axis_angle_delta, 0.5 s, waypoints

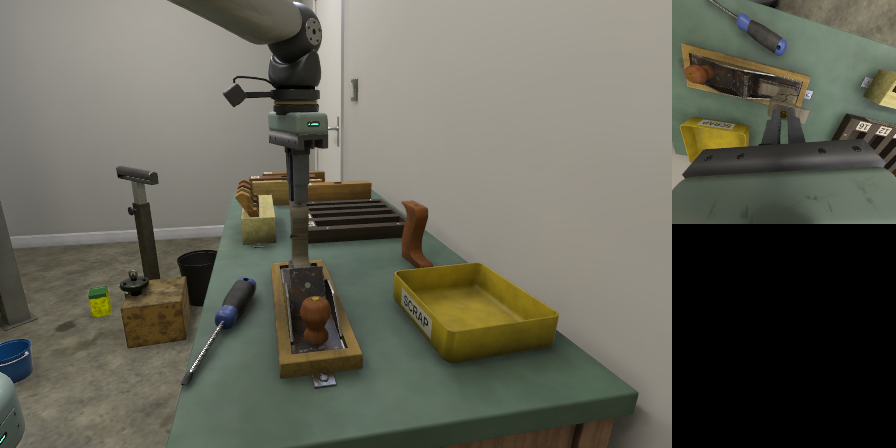R 515 281 152, 0 0 -100, -33 94 0, 9. Camera 464 -307 287, 17 94 -30, 98 -18 0

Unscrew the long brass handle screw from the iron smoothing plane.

rotation: -0.11 -0.06 -0.99 0.1; gripper: 2.4
